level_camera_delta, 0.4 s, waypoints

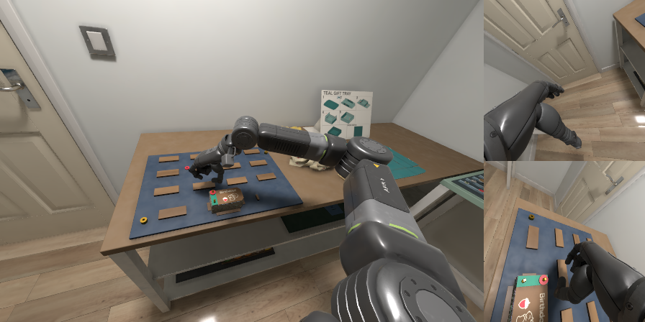R -74 396 385, 0 100 -1, -98 0 21, 17, tips 18 25 106, 18 69 107, 6 44 74, -10 41 66, -21 39 59. L -554 181 -104, 0 100 0, 61 0 -80, 96, tips 15 12 123, 21 -106 124, 4 -106 125, -13 -107 122, -28 -104 102. Base. Head -38 30. Camera 470, 6 61 79, 99 -11 0

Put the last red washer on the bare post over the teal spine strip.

R438511580501575500501t500500500i500500500m500500500r500500500l500500500 L499500500 B500500500
